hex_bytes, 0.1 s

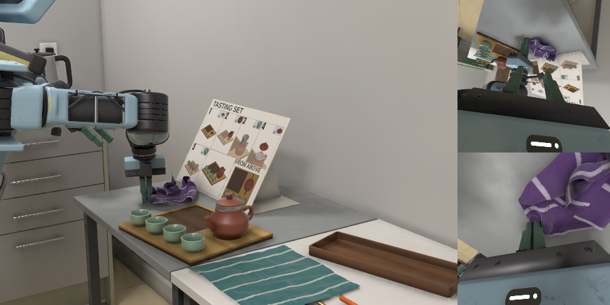R -236 566 1742, 2 100 0, 98 -2 20, 3. L -368 416 1834, 73 61 -30, 38 1 93, 42. Base. Camera 579, 0 24 97, 100 0 0

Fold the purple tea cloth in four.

8087FE800800800800FD98008008008008008009EF800800800
